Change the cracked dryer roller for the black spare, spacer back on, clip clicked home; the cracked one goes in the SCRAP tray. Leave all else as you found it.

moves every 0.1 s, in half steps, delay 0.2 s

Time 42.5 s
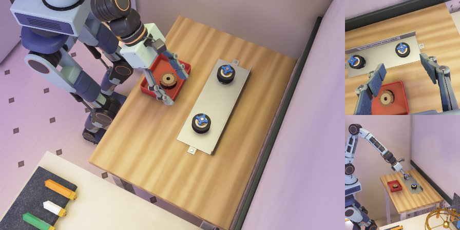C564 R504700369551583475457500410079e440592452

hold
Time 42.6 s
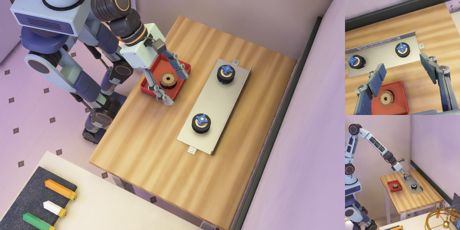C564 R504700369551583475457500410079e440592452

done
